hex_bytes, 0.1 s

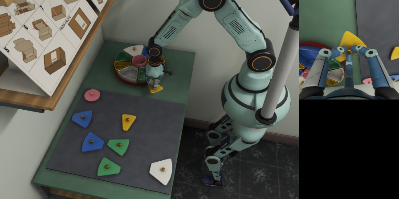R 23 1092 1020, -1 100 -1, -79 -1 -62, 9, tips 0 -13 146, 11 6 146, -11 7 146. Base. Camera 1177, 0 77 64, 100 0 0

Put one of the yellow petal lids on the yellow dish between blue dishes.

73D6E47D9803802641FFF800800800800800800800800800800800800
